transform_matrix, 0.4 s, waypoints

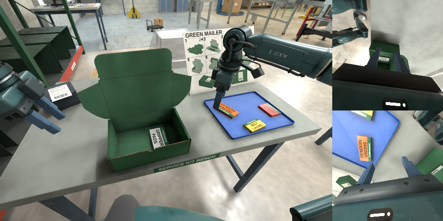R 487 -318 919, -1 0 -100, -73 68 1, 77. L 432 190 978, 1 -34 -94, 100 1 0, 40. Base. Camera 111 -20 1250, 73 -18 -66, -24 -97 0
right matrix: -0.685 -0.729 -0.014 0.487 -0.729 0.685 0.003 -0.318 0.008 0.012 -1.000 0.919; gripper: 0.077
left matrix: -0.012 1.000 0.008 0.432 0.940 0.014 -0.340 0.190 -0.340 0.004 -0.940 0.978; gripper: 0.040
base: 0.000 0.000 0.000

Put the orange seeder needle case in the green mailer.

right matrix: -0.868 -0.497 -0.009 0.543 -0.496 0.868 -0.009 -0.384 0.013 -0.003 -1.000 0.903; gripper: 0.071
left matrix: -0.012 1.000 0.008 0.432 0.940 0.014 -0.340 0.189 -0.340 0.004 -0.941 0.978; gripper: 0.041
